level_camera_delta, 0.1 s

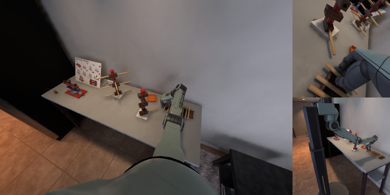R 196 759 629, 16 99 2, -91 14 39, 7, tips 20 43 148, 30 71 150, 8 69 150, -14 49 74. Base. Head 23 46. Camera 798, 0 72 70, 100 0 0

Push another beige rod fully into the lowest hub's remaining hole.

R483470507500502499493t501508498i499495498m500494498r500500497 B500500500
